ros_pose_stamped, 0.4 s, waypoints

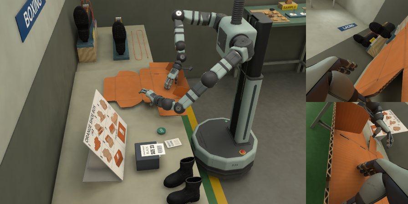R 448 16 793, 12 0 -99, 68 73 8, 81, tips 13 -11 103, 18 89 104, 2 91 105, -11 90 102. L 641 199 836, 40 -56 -73, -41 60 -69, 81, tips 10 12 103, 18 -88 105, 3 -90 105, -11 -90 103. Base. Camera 790 1695 1890, -10 -81 -58, -99 13 -1
right_pose: {position: {x: 0.4478, y: 0.0156, z: 0.7928}, orientation: {x: 0.366, y: 0.929, z: 0.021, w: 0.055}}
right_gripper: {position: 0.0806}
right_thumb: {thumb_x: 0.0128, thumb_y: -0.0110, thumb_z: 0.1026}
right_index: {index_x: 0.0181, index_y: 0.0895, index_z: 0.1041}
right_middle: {middle_x: 0.0022, middle_y: 0.0906, middle_z: 0.1054}
right_ring: {ring_x: -0.0107, ring_y: 0.0901, ring_z: 0.1023}
left_pose: {position: {x: 0.6413, y: 0.1988, z: 0.8357}, orientation: {x: -0.277, y: 0.887, z: -0.352, w: 0.116}}
left_gripper: {position: 0.0806}
left_thumb: {thumb_x: 0.0096, thumb_y: 0.0118, thumb_z: 0.1025}
left_index: {index_x: 0.0180, index_y: -0.0881, index_z: 0.1046}
left_middle: {middle_x: 0.0034, middle_y: -0.0900, middle_z: 0.1054}
left_ring: {ring_x: -0.0106, ring_y: -0.0900, ring_z: 0.1025}
base: {forward: 0.0000, left: 0.0000, turn_left: 0.000}

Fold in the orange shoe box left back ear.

right_pose: {position: {x: 0.4470, y: 0.0135, z: 0.7830}, orientation: {x: 0.362, y: 0.932, z: 0.003, w: 0.002}}
right_gripper: {position: 0.0722}
right_thumb: {thumb_x: 0.0130, thumb_y: -0.0051, thumb_z: 0.1039}
right_index: {index_x: 0.0181, index_y: 0.0896, index_z: 0.1044}
right_middle: {middle_x: 0.0041, middle_y: 0.0887, middle_z: 0.1062}
right_ring: {ring_x: -0.0106, ring_y: 0.0896, ring_z: 0.1021}
left_pose: {position: {x: 0.6472, y: 0.1651, z: 0.8591}, orientation: {x: -0.291, y: 0.922, z: -0.245, w: 0.078}}
left_gripper: {position: 0.0803}
left_thumb: {thumb_x: 0.0162, thumb_y: 0.0073, thumb_z: 0.1045}
left_index: {index_x: 0.0182, index_y: -0.0892, index_z: 0.1043}
left_middle: {middle_x: 0.0034, middle_y: -0.0902, middle_z: 0.1053}
left_ring: {ring_x: -0.0105, ring_y: -0.0901, ring_z: 0.1021}
base: {forward: 0.0000, left: -0.0001, turn_left: -0.001}
